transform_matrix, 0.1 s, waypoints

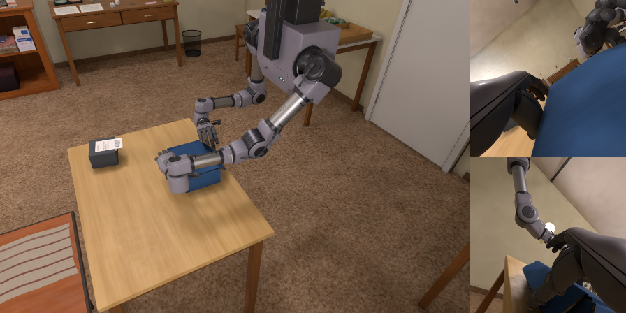R 334 -42 839, 12 84 -53, 17 51 85, 96, tips 16 -12 123, 25 100 125, 5 100 125, -16 100 122, -39 98 105. L 539 -40 805, -5 -62 -79, 0 79 -62, 60, tips 15 -9 125, 24 -84 126, 5 -84 125, -14 -85 122, -36 -84 110. Base. Camera 763 985 1702, -35 -68 -64, -89 45 2
right matrix: -0.979 0.169 0.117 0.334 0.188 0.507 0.841 -0.042 0.082 0.845 -0.528 0.839; gripper: 0.096; thumb: 0.016 -0.012 0.123; index: 0.025 0.100 0.125; middle: 0.005 0.100 0.125; ring: -0.016 0.100 0.122; little: -0.039 0.098 0.105
left matrix: -0.999 0.004 -0.047 0.539 0.032 0.786 -0.618 -0.040 0.034 -0.618 -0.785 0.805; gripper: 0.060; thumb: 0.015 -0.009 0.125; index: 0.024 -0.084 0.126; middle: 0.005 -0.084 0.125; ring: -0.014 -0.085 0.122; little: -0.036 -0.084 0.110
base: 0.000 0.000 0.000

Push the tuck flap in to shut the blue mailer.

right matrix: -0.978 0.168 0.126 0.340 0.195 0.503 0.842 -0.043 0.078 0.848 -0.524 0.833; thumb: 0.012 -0.011 0.123; index: 0.026 0.100 0.125; middle: 0.005 0.101 0.125; ring: -0.016 0.100 0.121; little: -0.038 0.097 0.105
left matrix: -0.999 0.008 -0.048 0.538 0.036 0.787 -0.616 -0.040 0.032 -0.617 -0.786 0.804; thumb: 0.015 -0.010 0.125; index: 0.024 -0.083 0.125; middle: 0.005 -0.085 0.126
